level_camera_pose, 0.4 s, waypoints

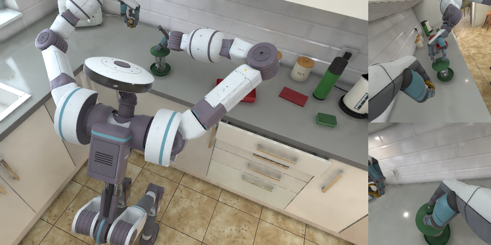R -82 863 1295, -59 74 33, 48 0 88, 19, tips 21 31 153, 22 86 155, 9 54 86. L -252 794 1390, 0 99 -11, -100 0 5, 2, tips 22 -43 153, 24 -75 155, 9 -56 78. Camera 1958, 5 76 64, 100 -6 0
R480716574441574533548500588019t500500500i500500500m500500500 L437698598500599489400500505002t500500500i500500500m500500500

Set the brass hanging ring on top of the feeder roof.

R489714569441574533548500588042t500483500i499516500m500499506 L438699597500599489400500505000t502484495i503517494
